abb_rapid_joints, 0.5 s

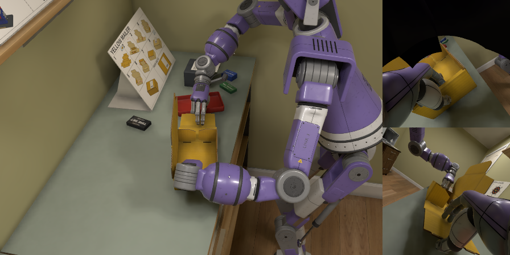R joints 92 49 -106 97 -22 29 77, 420 -44 871, 2 45 -89, 4 89 45, 45, tips 13 14 125, 24 74 126, 7 74 125, -10 40 66. L joints 28 40 6 92 88 -95 -84, 396 286 860, 6 -20 -98, -5 98 -20, 3, tips 16 -48 123, 23 -67 125, 6 -66 124, -10 -43 56. Torso joints 463. Base. Camera 204 1338 1921, 14 -78 -61, -99 -15 -4
T_ROB_R: MoveAbsJ [91.9,49.3,-106.2,97.1,-21.9,29.0,77.5], vmax, fine, tool0;
T_ROB_R: g_MoveTo 44.6;
T_ROB_R: Set_thumb [13.4,14.0,124.7];
T_ROB_R: Set_index [24.1,73.6,125.7];
T_ROB_R: Set_middle [6.8,73.5,125.2];
T_ROB_R: Set_ring [-10.1,40.3,66.2];
T_ROB_L: MoveAbsJ [28.4,39.7,5.5,91.6,88.4,-95.3,-83.9], vmax, fine, tool0;
T_ROB_L: g_MoveTo 3.3;
T_ROB_L: Set_thumb [15.6,-47.7,122.5];
T_ROB_L: Set_index [22.7,-66.5,124.9];
T_ROB_L: Set_middle [5.9,-65.5,124.1];
T_ROB_L: Set_ring [-10.1,-43.4,55.9];
Set_torso [463.0];
Set_base [0.0,0.0,0.0];

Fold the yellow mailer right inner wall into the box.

T_ROB_R: MoveAbsJ [112.5,41.2,-119.9,108.0,-26.1,16.1,97.4], vmax, fine, tool0;
T_ROB_R: g_MoveTo 28.8;
T_ROB_R: Set_thumb [15.0,19.7,124.8];
T_ROB_R: Set_index [23.3,73.6,125.6];
T_ROB_R: Set_middle [6.0,73.5,125.0];
T_ROB_R: Set_ring [-10.1,40.4,65.9];
T_ROB_L: MoveAbsJ [28.9,39.8,2.9,93.4,84.5,-94.1,-80.9], vmax, fine, tool0;
T_ROB_L: g_MoveTo 0.0;
T_ROB_L: Set_thumb [18.7,-75.1,106.5];
T_ROB_L: Set_index [21.1,-50.8,120.0];
T_ROB_L: Set_middle [5.3,-49.8,117.2];
T_ROB_L: Set_ring [-10.1,-42.4,56.2];
Set_base [0.1,-0.1,0.0];
